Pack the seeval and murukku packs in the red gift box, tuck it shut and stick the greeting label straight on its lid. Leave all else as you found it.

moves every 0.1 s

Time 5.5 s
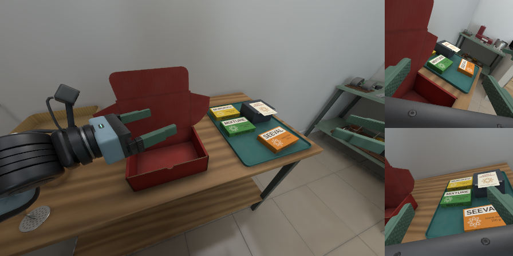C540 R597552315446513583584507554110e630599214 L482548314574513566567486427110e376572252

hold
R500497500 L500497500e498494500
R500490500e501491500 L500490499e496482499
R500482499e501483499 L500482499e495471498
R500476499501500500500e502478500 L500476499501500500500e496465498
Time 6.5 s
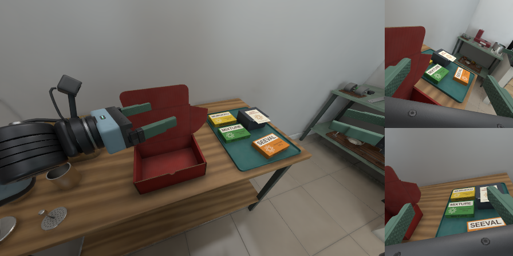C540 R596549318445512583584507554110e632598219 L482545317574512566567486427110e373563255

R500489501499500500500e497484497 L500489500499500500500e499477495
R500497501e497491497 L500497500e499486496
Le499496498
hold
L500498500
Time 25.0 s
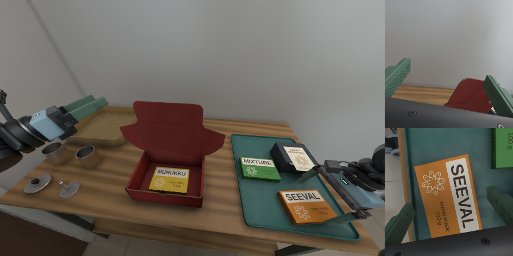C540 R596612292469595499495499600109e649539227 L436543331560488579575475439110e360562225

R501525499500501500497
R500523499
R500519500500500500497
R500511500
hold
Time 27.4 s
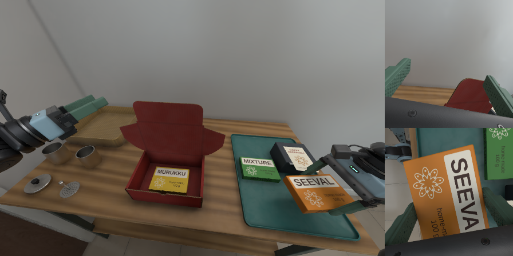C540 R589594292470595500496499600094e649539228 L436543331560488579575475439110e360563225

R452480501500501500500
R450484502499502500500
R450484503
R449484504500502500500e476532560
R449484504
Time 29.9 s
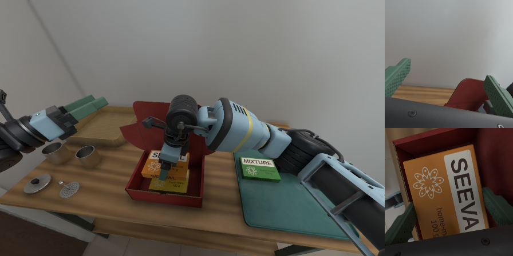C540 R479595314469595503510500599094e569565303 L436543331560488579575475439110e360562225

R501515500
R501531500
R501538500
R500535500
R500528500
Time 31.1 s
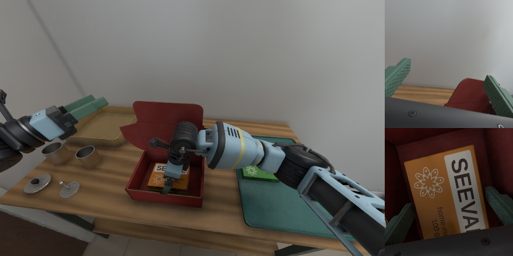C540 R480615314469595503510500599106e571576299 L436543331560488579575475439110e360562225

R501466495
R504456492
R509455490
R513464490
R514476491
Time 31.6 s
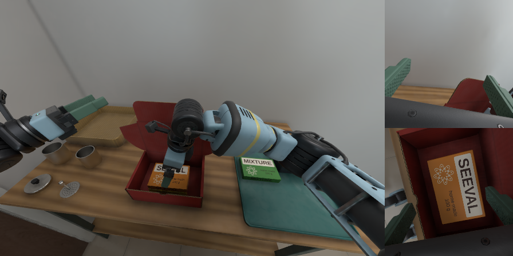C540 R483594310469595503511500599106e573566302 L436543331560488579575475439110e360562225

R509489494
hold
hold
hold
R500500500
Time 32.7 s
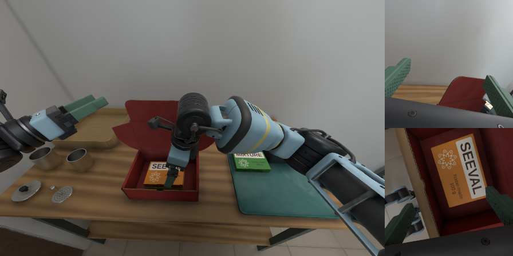C540 R485591308469595503510500599106e575565299 L436543331560488579575475439110e359562227

B481523452
B487516466
B494507485
hold
hold
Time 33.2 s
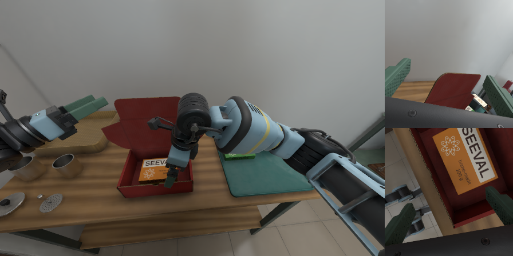C540 R485591308469595503511500599106e575565302 L436543331560488579575475439110e360563225

hold
hold
hold
hold
hold
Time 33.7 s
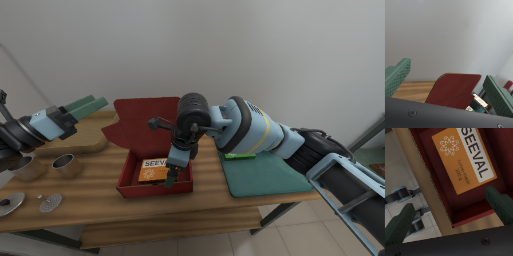C540 R485591308469595503510500599106e575565302 L436543331560488579575475439110e360562225

R505498503500500502495 L499491499505503500486
R511495506500500504488 L498481498511507499470
R517494508501500505500 L497476498514509498500
R520493509501500506492 L497474497515509498471
R520492510500500506500 L497474496515510499500
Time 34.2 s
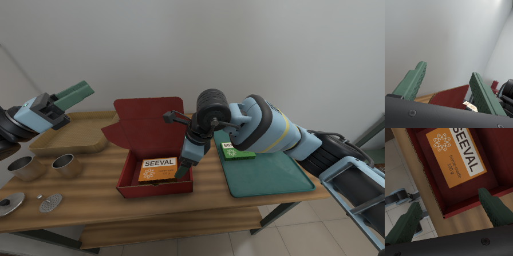C540 R492589311462593504510500599086e584566300 L435534330568473568567486427066e359558227

R521491511500500506492 L496476497514511501481
R521492511501499507500 L493485498511511505500
R521492511501499507492 L492496499508511509496
R521491511501500507500 L491509501502510512500
R521491511501500507493 L491520503496507515500
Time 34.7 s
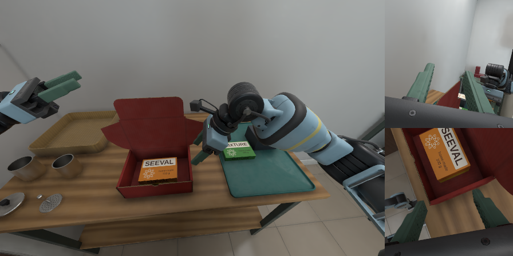C540 R505583318450586505510500600064e598568295 L430530329585475546549507413044e360554231

R521492510500500506500 L491525503493505517500
R521491510500500506492 L491526503493503517500
R521491511501500507500 L491527504492503516500
R521491512501500507493 L491528504492503516500
R520491514501499507500 L492527503492503517500
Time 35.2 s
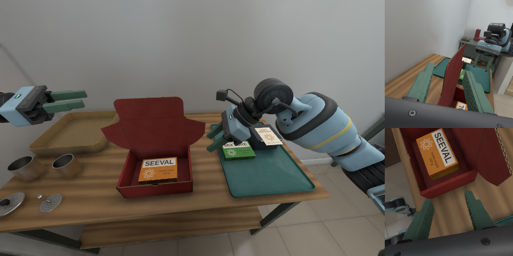C540 R515579323440580506510500600048e610569289 L426543331591505542542508409044e360549233

R517491516500499507497 L491527503492503517500
R512490519500500508500 L490527503492503517500e503491510
R507489522501500508500 L490527503492503516500e504491512
R502489523501500507500 L489526503492503516500e504491511
R498490523501500507500 L489527503492503516500e505493513
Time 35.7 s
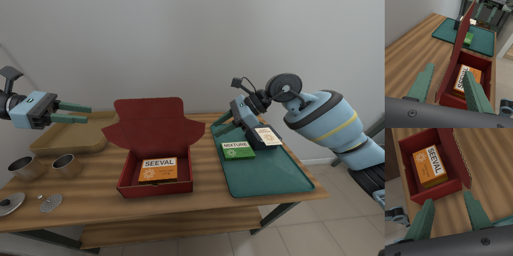C540 R521573335429570506508500600045e612570287 L420559332585542532533504406044e362545239

R496492521501500506500 L489527502492503517500
R497492519501500505500 L489525502492503516500
R498495514500500504500 L491521502493503513500
R498496510500500503500 L493516501495502510500
R498498505 L496508501
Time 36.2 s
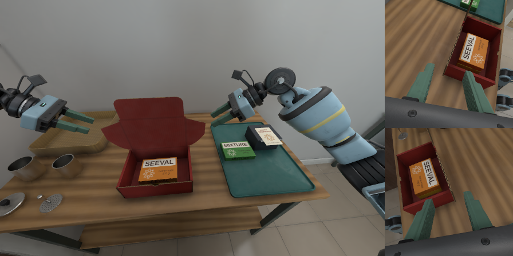C540 R519570343423564506508500600045e608570289 L415570333574564522528500404044e365543245

hold
hold
hold
R491510499 L509512500499501501500
R480520499 L518523500
R471527500 L526529504
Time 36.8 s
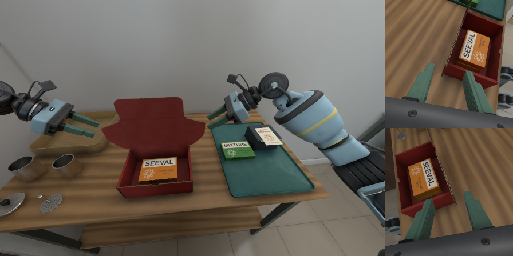C540 R515574343424564506508500600045e606572290 L419576333573565520527499404044e366545247

R468527502501500500500 L529528507
R471524502 L528524507
R477518502500502500467 L522518505500499500468
R488510500500508500500 L512510502500492500500
R497503498500515500500 L504503499500484500500e492494486
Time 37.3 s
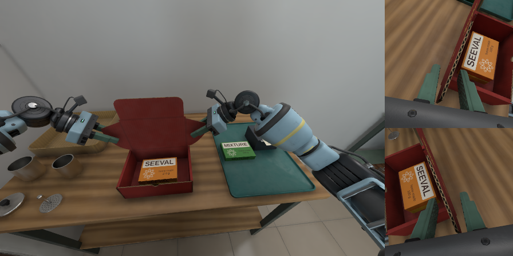C540 R502585344424564510513500599027e599578291 L431587336572565523532499405020e368548250

R501499497500519500500 L500499497501481500500
R500499497500520500500 L501498497501481500500
R499499498501520500500 L501499498500480500500
R499500498500519500500 L501500499500480500500
R498500498500519500500 L501500499500480500500
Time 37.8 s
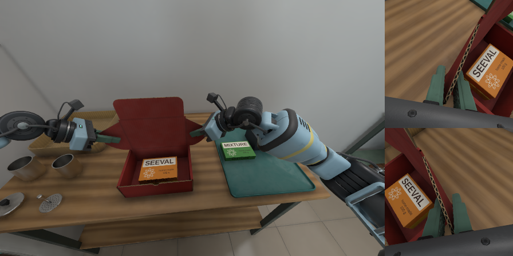C540 R502585342432564537547499588013e602579289 L432587335558565548564500423013e363544241

R498500498500520500500 L502500498500480500500
R498500498500520500500 L503499498500480500500
R497500498500520500500 L503499499500481500500
R497500498500520500500 L503499500500481500500
R497500499500519500500 L503499500500480500500
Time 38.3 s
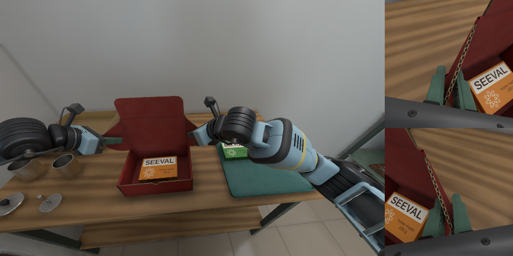C540 R501584341448563557573500568013e596582291 L433587334540565564585500447013e363542240

R496500499500519500500 L503499500500479500500
R496500499499519499500 L503500500501481500500e506497514
R497500499499515499500 L502500501501485500500
R498501499500508499500 L500500500500491500500
R500501501500497499500 L499500501499503500500
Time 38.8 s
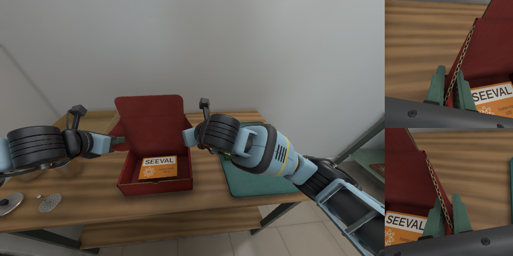C540 R499584340468563570591500542012e586583294 L434585334517564574597500477013e365541245

R502501502500487500500 L497501502499513501500
R503501503500482500500e525494493 L496501503499518501500
R503501503500480500500 L496501503500519500500
R503500504500480500500 L496501504500519500500
R504500504499482500500 L495500502500518500500
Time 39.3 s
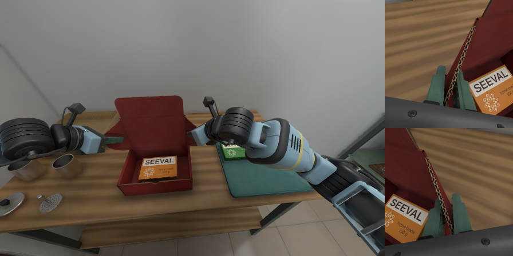C540 R500584342447563557573500568012e597581291 L433587335540565565585500448013e363541241

R509493500500485500500 L491493498500516501500
R516485493500488499527 L486486491500512501527
R525477486500493499500 L479477482500507500500
R528472482500497500528 L476472476500503500526
R529473489501497502500 L474472483502503499500
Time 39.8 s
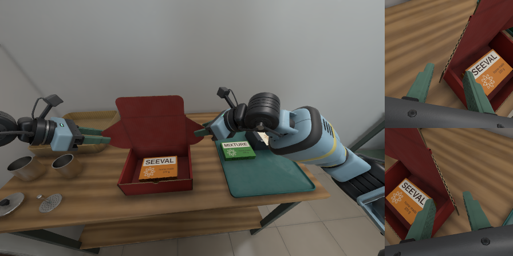C540 R510576337438563546559500581049e609575287 L425577329552565556574499433049e360541231

R527478501503495504507 L473478496503505497507
R520490521504491506500 L477491517504509494500
R512500536504488508500 L483502533506512492500
R502508538505488510500 L491508537507513492500
R495510532505488509500 L499510532506513492500
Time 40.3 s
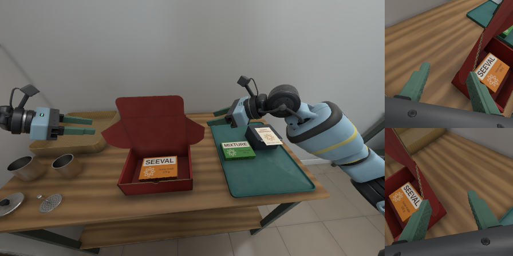C540 R519571348423552538544500590056e614576283 L414573338567553551561499421056e361544234

R489510521504490507500 L508510522505510493500
R486509511503493506500 L512509514504507495500e508506519
R490506504502496503500 L509505506503504498500
hold
hold
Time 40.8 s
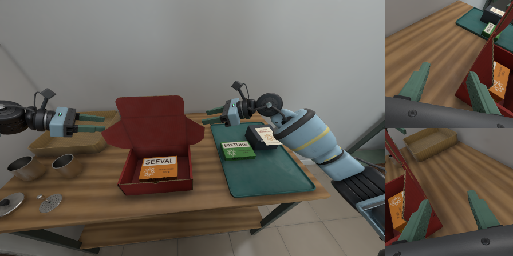C540 R514575355415544530533499594056e608581285 L417577345577545545551500414056e364547244

hold
R499500491500493502500 L505499494500508498500
R497499483500486504500 L511498488501516496500
R493499482500483504500 L515499487501519496500
R487501483500482503500 L516501487501519497500
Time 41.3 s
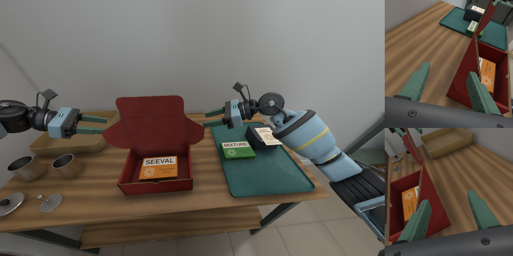C540 R513575349410540516517500598056e607582285 L421576341586541531534499406056e366549248

R483502485500481502500 L518502489500519497500
R481501487500482502500 L520502490500517498500
R481501489500489502500 L522501492500511499500
R481501490500495501500 L521501494500505499500
R480501493 L520501496500502500500
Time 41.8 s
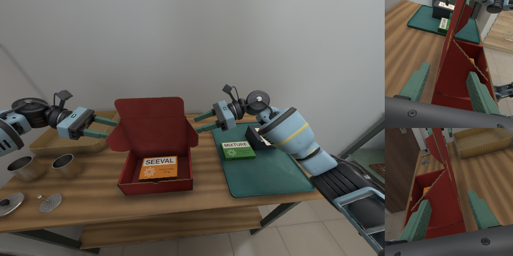C540 R504575343407537493493500600056e597584289 L431577336592538509510499401056e371551255

R479502496 L520501498e502497504
R480502496502501500500 L521502499501500500500e501497501
R481503494504500500500 L520503497504499500500
R486505486510500501500 L517505489510499501500
R490508479516501501500 L512507481516500501500
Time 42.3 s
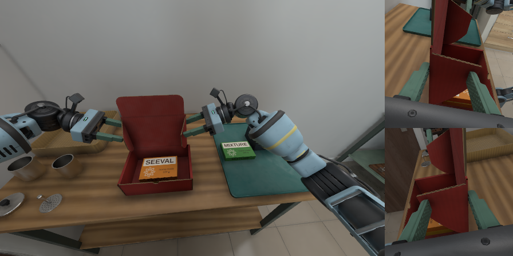C540 R493577338407537495491493599056e594586289 L442579333592538511509506401056e370551254

R495510477518501501500 L509510478519500501500
R497512479519500502500 L507512479519500501500
R499513482519500502500 L505513482519500502500
R499513484519500502500 L503513484519500502500
R499513485519500501500 L503513485519501501500
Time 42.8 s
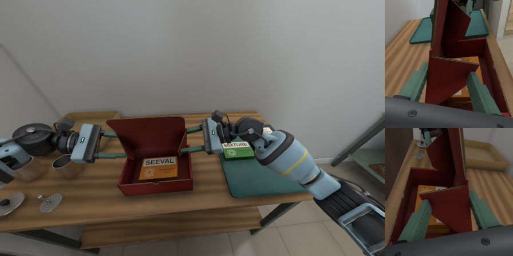C540 R492582328406534507493461592056e602594280 L445584324591535523509538408057e363556241

R499514486519500501500 L503513486519501501500
R499515487519500501500 L502514487519500502500
R500514488518500501500 L501514488518500502500
R501510490511500501500 L500510490511500501500
R502507492504500501516 L499507491504500500515
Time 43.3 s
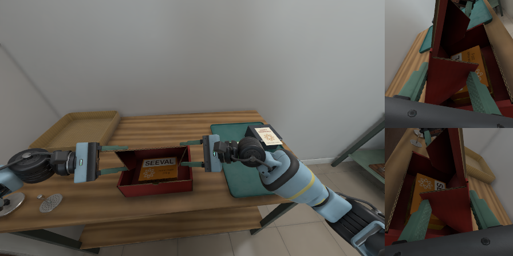C540 R492590320405527518494431573057e606600272 L446591316590528534506568427057e361560232

R503504494500500500500 L498505493500500500500
R503503495498500500527 L498503495498500500522
L497501497
L495500498
R500499502499500500500 L491500499e498495496
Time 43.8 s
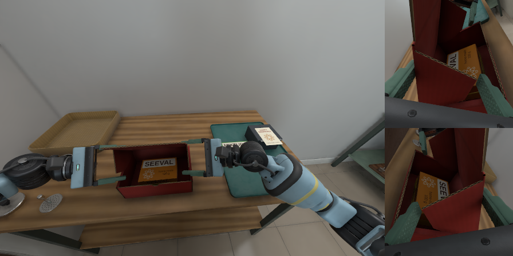C540 R493591318405527518495432573089e608600270 L445593314590529534506567426088e360559229

R500498503499500500484 L486499499
L477492498497500500500
L471484497494500501486
L479476502490498504500
L492472508487495507486
